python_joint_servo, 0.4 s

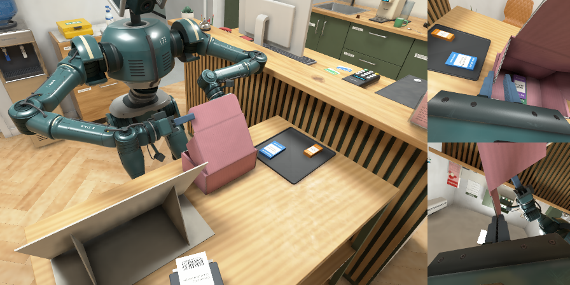R joints 78 49 -87 94 -3 46 47, 486 -46 253, -1 100 0, -81 -1 -58, 2. L joints 71 46 -84 133 -160 91 89, 478 151 139, 81 5 -58, 8 -100 3, 22. Torso joints 399. Base. Camera 1109 -414 728, -63 47 -62, 58 81 2
right.servo_j([1.370, 0.862, -1.516, 1.647, -0.051, 0.796, 0.828])
right.gripper.move(0.002)
left.servo_j([1.235, 0.802, -1.473, 2.315, -2.788, 1.588, 1.561])
left.gripper.move(0.022)
torso.move(0.399)
base.move(0.000, 0.000, 0.000)

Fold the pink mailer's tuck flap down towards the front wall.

right.servo_j([1.368, 0.863, -1.517, 1.647, -0.049, 0.796, 0.828])
right.gripper.move(0.000)
left.servo_j([1.245, 0.814, -1.463, 2.350, -2.767, 1.608, 1.555])
left.gripper.move(0.025)
